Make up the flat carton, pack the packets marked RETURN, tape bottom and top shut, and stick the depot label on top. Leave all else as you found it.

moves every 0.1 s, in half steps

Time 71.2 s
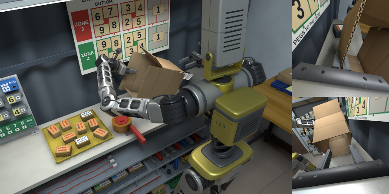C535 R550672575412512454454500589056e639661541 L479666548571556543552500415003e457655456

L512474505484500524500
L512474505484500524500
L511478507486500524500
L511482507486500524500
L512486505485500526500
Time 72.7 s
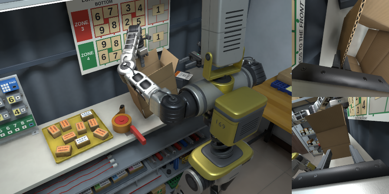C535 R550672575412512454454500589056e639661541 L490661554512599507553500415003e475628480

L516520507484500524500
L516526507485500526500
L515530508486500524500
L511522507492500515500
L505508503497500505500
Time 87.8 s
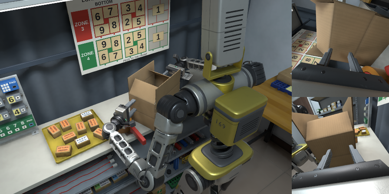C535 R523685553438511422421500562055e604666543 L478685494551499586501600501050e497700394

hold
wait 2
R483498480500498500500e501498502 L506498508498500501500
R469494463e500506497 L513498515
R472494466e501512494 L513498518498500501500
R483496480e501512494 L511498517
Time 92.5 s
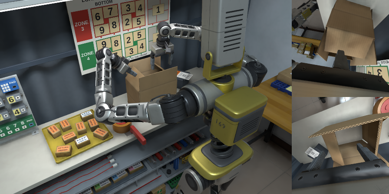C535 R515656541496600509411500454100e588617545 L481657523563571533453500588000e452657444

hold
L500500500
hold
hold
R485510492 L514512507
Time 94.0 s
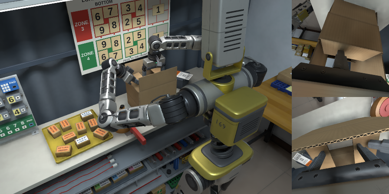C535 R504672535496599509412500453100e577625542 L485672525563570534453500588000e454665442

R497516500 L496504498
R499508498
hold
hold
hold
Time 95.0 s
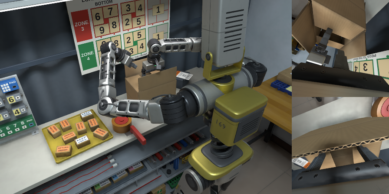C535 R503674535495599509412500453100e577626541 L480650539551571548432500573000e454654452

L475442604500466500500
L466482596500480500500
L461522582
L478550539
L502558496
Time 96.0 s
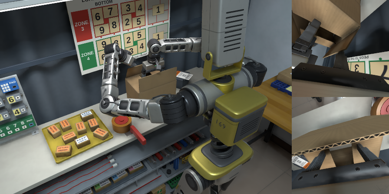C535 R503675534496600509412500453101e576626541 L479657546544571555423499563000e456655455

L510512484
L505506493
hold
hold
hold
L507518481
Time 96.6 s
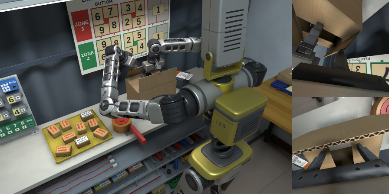C535 R503675534496600509412500453100e576626541 L480657544545571555423499564000e456656453

L515534464499500498500
L515546462
L512552471
L509552482
L504548492
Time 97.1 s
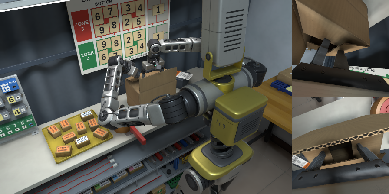C535 R503675534495599509412500453100e576626541 L484668537545570556422500563000e455664444

L500534497
L500522500
L498512501498500501500
hold
hold
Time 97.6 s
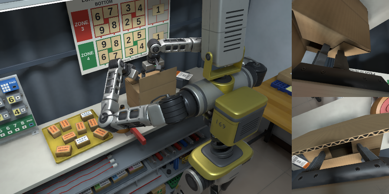C535 R503675534495599509412500453100e576626541 L484671536545570555423500563000e455666442

R503450500501496502488 L500508503498502501500
R503396495504492502460e504440492 L500508503497506503500
R505370491511494507460e505424488 L500506503495514504500
R507378484519498510460e510428487 L500506503491522508500
R516414460524500514460 L498508504483526517500
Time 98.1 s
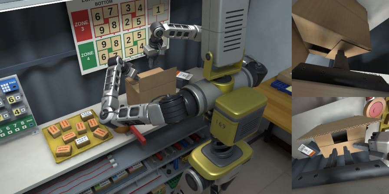C535 R504648531489597519414500450009e578613539 L484672537547575546431499572000e455664446

R529454432528500515479 L497512503478528526500
R535486414533500517500 L498514501473530536500
R532508413534500519500 L498514501471532543500
R511544441530500517500 L496516501467534551500
R488568479526500515500e474508488 L496518501468534555500e529430562
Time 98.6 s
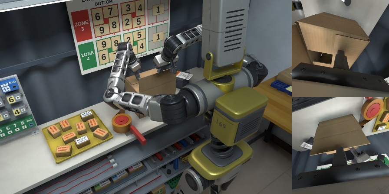C535 R511650512473585546414500450000e579605537 L484673537523596513455499589000e460650463

R474554516520500512500e485510494 L494516502480522538500e517448536
R471522540515500508500 L494512499492508515500
R467508551519500510500 L494512499
R468510553526500515500
R470518551531500518500
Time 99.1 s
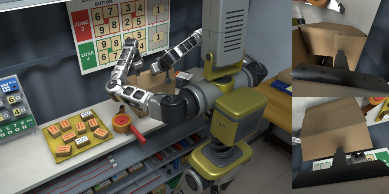C535 R503656523464569562413500450000e576607536 L484673537512599507461499592000e462643468

R471524550531500518500
R473526549533500517500
R473524549534500519500e482512494
R473522549531500518500e481512493
R473524546526500515500
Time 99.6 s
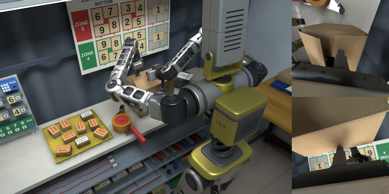C535 R496662534454542578414500449000e572611535 L483673537512599507461498592000e462643467

R478532539520500512500
R483540533516500510500
R491540521509502505500
R496540508
R498530501
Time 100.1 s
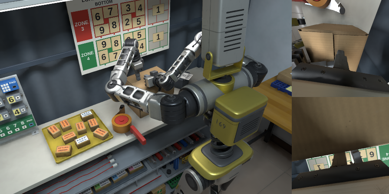C535 R493670540452530582414500450000e568618534 L483673537512599506461499592000e462643467

R500518500
hold
R500508500
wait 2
R498496501e500490497
R497486503499498498500e508480501
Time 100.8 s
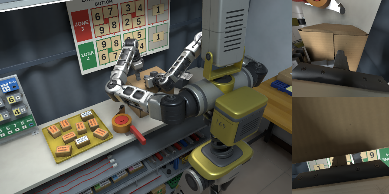C535 R493670540452530582414500450000e568618534 L483673537512599506461499592000e462643467

R491490508499492498500
R486502512499488498500
R491514511
R495522504
R498518501
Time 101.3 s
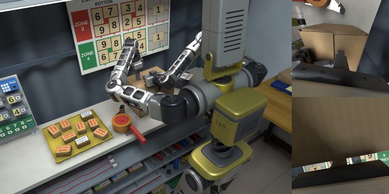C535 R491671541447530580417500445000e570618535 L483673537512599506461499592000e462643467

hold
R498508501497498500500
hold
hold
hold
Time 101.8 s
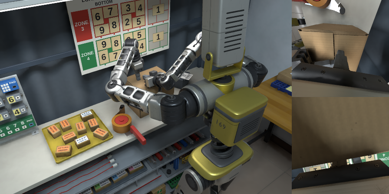C535 R491671541446530579417500444000e570618536 L483673537512599506461499592000e462643467

Re507530512
Re516560523
Re525580526
Re522586520 Le503508503
Re520586512
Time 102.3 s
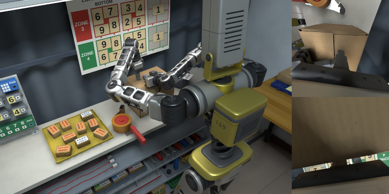C535 R491671541447530579417499444000e574633541 L483673537512599506461499592000e462643468

Re519586505
Re517582499
Re516582492
Re516586484
Re513582478
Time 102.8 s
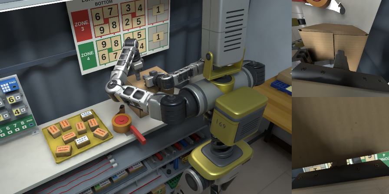C535 R491671541446530579417499444000e579654540 L483673537512599506461499592000e462643467

Re511580473
Re508574470
hold
Re502520490
R500508503
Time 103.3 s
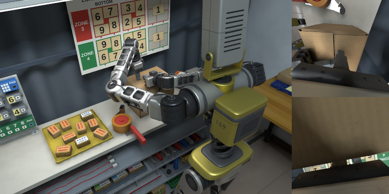C535 R491671541446530579417499444000e581668535 L483673537512599506461499592000e462643467

hold
hold
R500508503499502498500 L482468479498492501521e476460478
L466432453499480506531e455422452
Re502502499 L467436420502454512500e443424423
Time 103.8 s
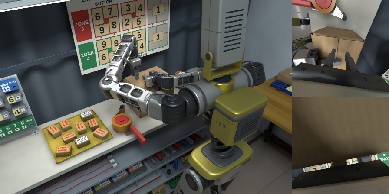C535 R491671542447530579417500444000e581668534 L479664530508599508451497587031e457635462

L478474396503430516510e446460410
L479512387503416516500e453494406
L476536390503410513510
L480556389502410506500
R500510500497500497500 L486568389500412500509
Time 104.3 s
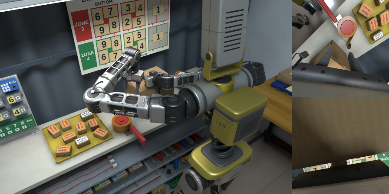C535 R491671541447529579417500444000e581668534 L474671500490599509404488527060e445633437

L495580392501412494500
L505590397498412488510
L512600409496412483500
L515604425495414481500
L511570454494442487500
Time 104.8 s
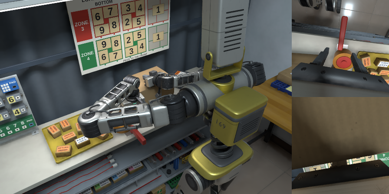C535 R491671541447530579417500444000e581668534 L477696475498600500413499450070e444642413

L504528483498476494500
hold
hold
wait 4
L500502503
hold
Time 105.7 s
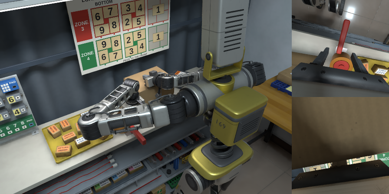C535 R491671541447530579417500444000e581668534 L477698475500600500416500446070e444643411

L498500501
hold
L498504501500500500491
L499530498e501500502
L499560498499502498490
L497572500
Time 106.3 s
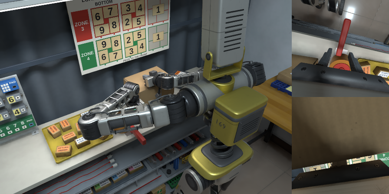C535 R491671541447530579417500444000e581668534 L477704475500600500415500447052e444644411

L500570500500502500493
L500562500
L500552500
L500530500
L500510500
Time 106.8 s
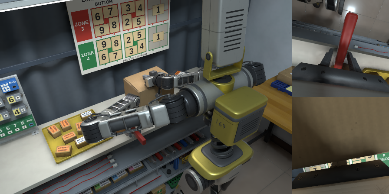C535 R491671541447530579417500444000e581668534 L477719474500600500415500448045e445649412

hold
L497500500500500500485
hold
L498502501
hold
hold
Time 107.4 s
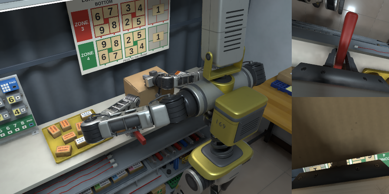C535 R491671541447530579417500444000e581668534 L477719474500600500415500448030e445649412

hold
L500500500500500500470
hold
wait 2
L498496501
L500486500
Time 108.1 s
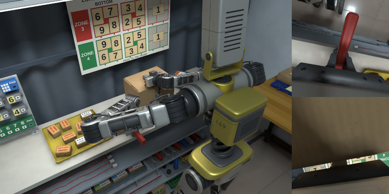C535 R491671541447530579417500444000e581668534 L477719474500600500415500448022e445649412

L497456503500502500500
L492410506503504503500
L487376513506512508500
L477366519509522511500
L466366525512528514500
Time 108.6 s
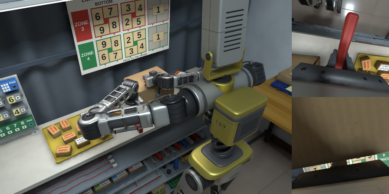C535 R491671541447530579417500444000e581668534 L475695476497600502411498455022e444641411

L465366530513532515500e495456507
L462370532511534517500e495456512
L457372533511538519500e498462520
L450374537512542524500e500464521
L447376539512546529500e501462526
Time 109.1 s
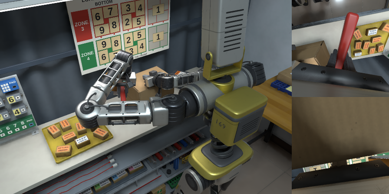C535 R491671541447530579417500444000e581668534 L463660485484598515402486488022e443631415

L439380543511552535500e502462524
L430386548509560545500e503458513
L422394550507564552500e506458510
L420398548502562556500e505466506
L421418543498560559500
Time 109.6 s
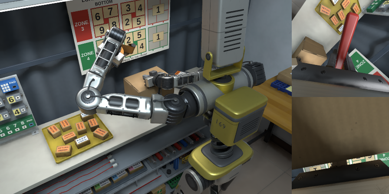C535 R491671541447530579417500444000e581668534 L445630497460585535423449538022e444620420

L423454539493558563500
L429500533489552564500
L446542532489546564500
L484546540495540559500
L540516550507534552500
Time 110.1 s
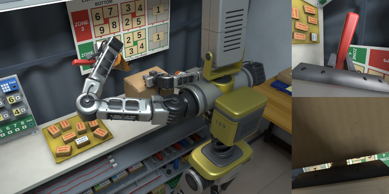C535 R491671541447530579417500444000e581668534 L429630506437559551487427567022e444625414

L585482562516530547500
L608464566520528543500
L616456567523528540500
L618452566523528540500
L618454566522526539500
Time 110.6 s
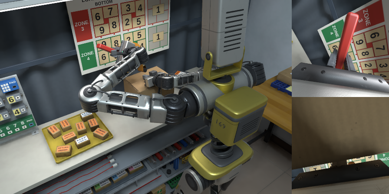C535 R491671541447530579417500444000e581668534 L457621524436519575536422551022e445624430

L617458569515522537500e527478598
L616468570505516535500e543466607
L614478571494510531500e560454612
L613488573486504527500e575452612
L613490575483502527500e589456606
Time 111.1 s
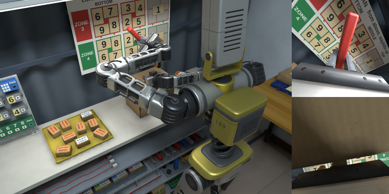C535 R491671541447530579417500444000e581668534 L488613543443500582565438545022e458615459

L614494574482502525500e598466595
L614494574482502525500e605472585
L609502571482502528500e607480572
L600524567480502529500e604490559
L588554559477502532500e596510550
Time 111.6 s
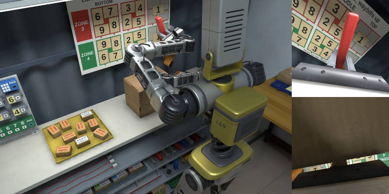C535 R491671541447530579417500444000e581668534 L518615563444500583578467553022e486608482

L575584552474502537500e585534546
L551590536477502535500e559542534
L513564510482502525500e519526513
L486532493489500515500
L481510493
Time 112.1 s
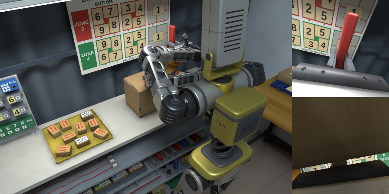C535 R491671541446530579417500444000e581668534 L528631569445499583583498555022e498615488

L486502496497498503500
hold
hold
hold
L489488496497498503500
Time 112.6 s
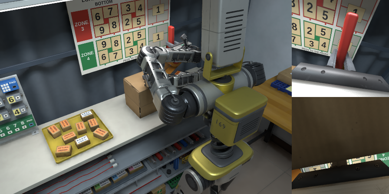C535 R491671541446530579417500444000e581668534 L528632569445500583583497555022e497615488

L484474493498498501500
L479468491500498500500
L479468491500498500500
L481468493500498500500
L479466491502498499500
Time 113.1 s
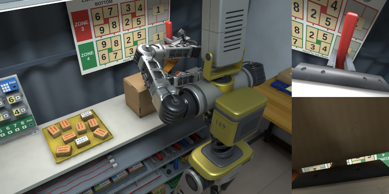C535 R491671541446530579417500444000e581668534 L524623567445500583583491555022e493611486

L479466491502498496500
L480468488507498489500
L466480479513498484500
L447498468516500479500
L447512468513500478500
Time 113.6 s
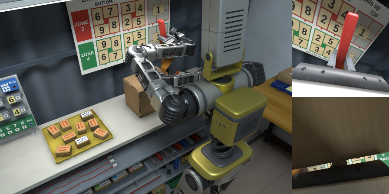C535 R491671541446530579417500444000e581668534 L515619561444500583580476554022e484610482

L457516473511500483500
L461514475511498485500
L456514472510498487500
L452510470508500488500
R503508500 L452508470508500488500e452506464
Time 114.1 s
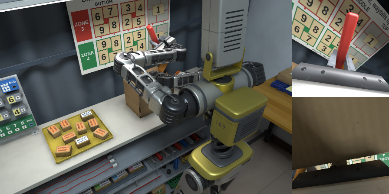C535 R491671541446530579417500444000e581668534 L503622553444500583576459551022e472615475

R509500492 L458508475507500486500
R519494479 L465510480508498485500
R537492451 L472510482510498487500
R549498428e498514491 L473510481510500487500
R536510444 L472512482511500485500
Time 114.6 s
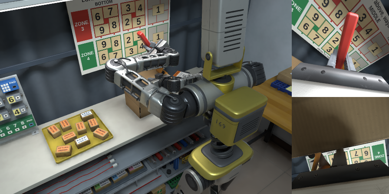C535 R499670530446531579417500444000e581670533 L495625547444500583569445547022e463618467

R515518474500500500500 L471514480511500485500
R503514495 L457514473510500487500
L441514463508500488500
L430514457508498488500
L429514455508498488500e456514422
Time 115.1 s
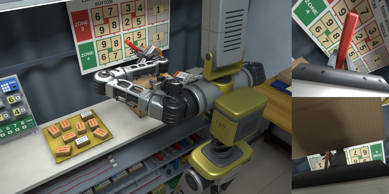C535 R500671528446529579417499444000e582671533 L481629537444500583561432542022e453625454

L427516454508500488500e458514410
L425516451508500488500e461520400
L421518449508500488500e470522392
L419518450507498489500e478518393
L421518449507498489500
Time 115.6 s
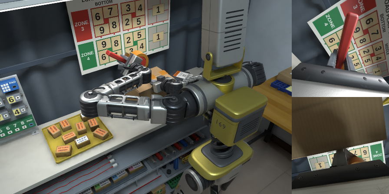C535 R500671528446529579417499444000e582671533 L460633524444500583552423536022e444630427

L420518447508498491500
L420520447508500488500
L425516454505500491500
L453510472503498495500
L484504490
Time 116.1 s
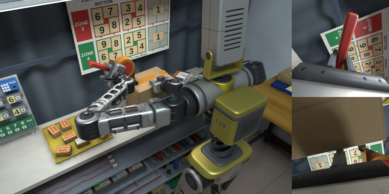C535 R500671528446529579417499444000e582671532 L443637512444500583545416530022e445633401

hold
hold
L508468506495500507500
L520434512493500511500
L536420522495500509500
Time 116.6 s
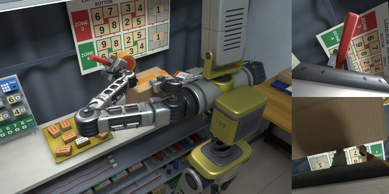C535 R500671528446529579417499444000e582671532 L446628514443500582550420534022e445631403

L551430533496500508500
L575446552496500508500
L598458567495500507500e505458640
L611466574494500508500e522450651
L613470575493502511500e539456647
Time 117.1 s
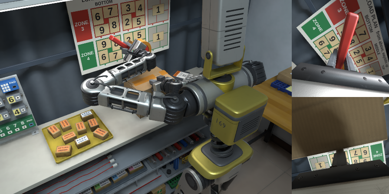C535 R500671528446529579417499444000e582671532 L470616530443500582557428540022e446621433

L613480575490502516500e557460640
L613486575487502522500e572460630
L615492578484502524500e586462618
L615492578482502525500e596464605
L615494576482502528500e603470592
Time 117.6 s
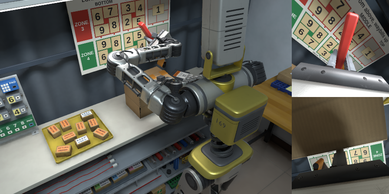C535 R500671528446529579417499444000e582671532 L500613551443500582571449549022e466610468

L614496574482502528500e608476579
L606516570480502529500e608486566
L595538564479502531500
L582572557476502533500
L565592547475502536500
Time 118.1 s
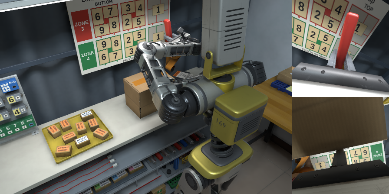C535 R500671528446529579417499444000e582671532 L526623568443500582581484557022e494609486

L529576522479502531500
L496546498485502520500
L482518491492502509500
L486504496
L492500499
